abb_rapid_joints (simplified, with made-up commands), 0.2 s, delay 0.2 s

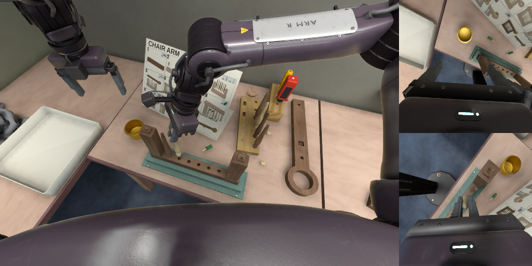R joints 106 20 -102 109 -58 19 73, 379 68 248, -13 33 -93, 93 37 0, 12. L joints 138 42 -133 102 -77 31 140, 488 264 333, 0 0 -100, 0 -100 0, 110. Torso joints 809. Base. Camera 124 -1 684, 51 -2 -86, -4 -100 0
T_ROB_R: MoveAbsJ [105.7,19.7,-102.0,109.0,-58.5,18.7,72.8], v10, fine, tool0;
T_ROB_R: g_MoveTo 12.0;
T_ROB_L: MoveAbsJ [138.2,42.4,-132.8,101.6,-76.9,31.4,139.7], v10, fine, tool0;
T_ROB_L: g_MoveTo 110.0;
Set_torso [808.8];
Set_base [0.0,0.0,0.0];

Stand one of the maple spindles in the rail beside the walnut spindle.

T_ROB_R: MoveAbsJ [104.4,19.4,-104.4,108.9,-56.0,16.9,72.1], v100, fine, tool0;
T_ROB_R: g_MoveTo 0.0;
Set_base [0.1,0.1,0.0];
